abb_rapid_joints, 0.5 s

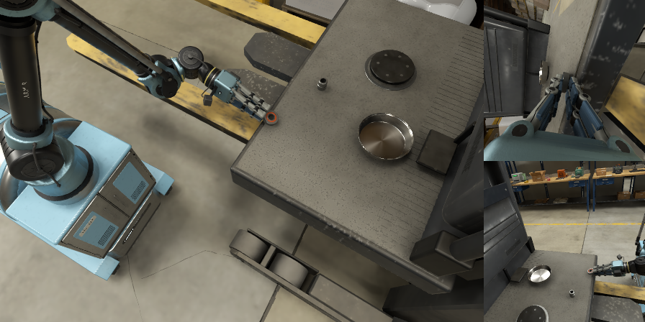R joints -60 28 156 -71 64 -8, 754 432 25, 95 -4 -30, -30 2 -95, 14. Camera 1011 -63 860, -24 35 -90, 87 48 -5
MoveAbsJ [-59.8,27.7,155.8,-71.1,63.7,-8.3], vmax, fine, tool0;
g_MoveTo 13.7;

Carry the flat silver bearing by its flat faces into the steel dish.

MoveAbsJ [-57.4,25.3,151.4,-70.8,61.4,-9.2], vmax, fine, tool0;
g_MoveTo 0.0;
